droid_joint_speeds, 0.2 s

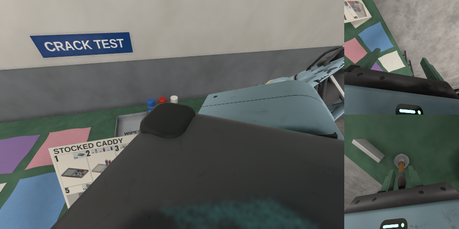R joints 71 132 -119 115 -93 38 -126, -12 -612 85, 0 -1 -100, 96 28 0, 36. L joints 114 35 -76 69 94 -116 37, 525 274 463, 0 0 -100, 0 100 0, 110. Torso joints 513. Base. Head -63 41. Camera 56 -75 646, 34 -67 -66, -89 -45 0

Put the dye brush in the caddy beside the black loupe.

[0.00, 0.00, 0.00, 0.01, 0.00, 0.00, 0.00, 1.00, 0.00, 0.00, 0.00, 0.00, 0.00, 0.00, 0.00, 0.00, 0.000, 0.000, 0.000, 0.00, 0.00, 0.00]
